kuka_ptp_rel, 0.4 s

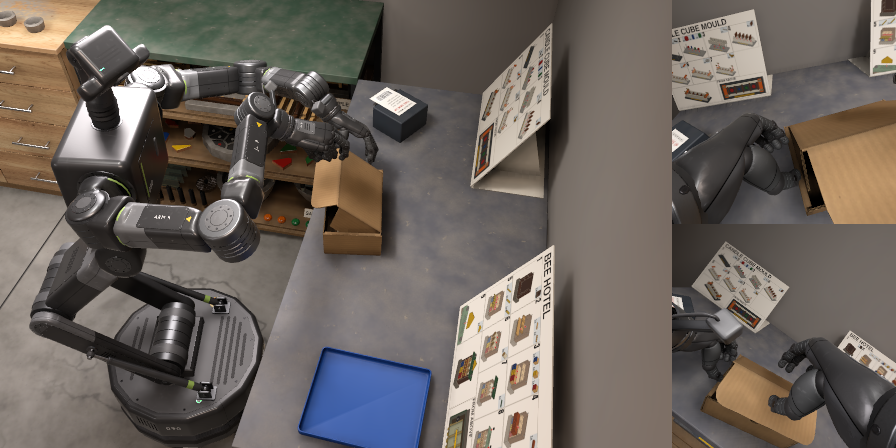R joints 107 20 -83 108 53 -90 90, 507 20 212, 28 13 -95, 96 -4 28, 44, tips 15 17 124, 23 76 125, 6 76 125, -10 40 66, -21 39 60. L joints 68 40 -52 102 54 -71 63, 571 126 89, 5 -43 -90, -100 -6 -3, 42, tips 18 -19 124, 21 -76 126, 4 -76 125, -12 -77 122, -28 -79 109. Torso joints 268. Base. Camera 573 -1115 1250, -3 66 -75, 100 3 -2

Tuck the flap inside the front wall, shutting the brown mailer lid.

R: PTP_REL {A1 -1.26, A2 0.03, A3 -0.40, A4 0.55, A5 -1.36, A6 0.10, A7 0.21}
R: GRIP(44.3)
L: PTP_REL {A1 -0.03, A2 0.15, A3 0.06, A4 0.02, A5 0.11, A6 0.09, A7 -0.08}
L: GRIP(44.5)
L: SET_thumb({thumb_x -1.5, thumb_y 0.6, thumb_z -0.5})
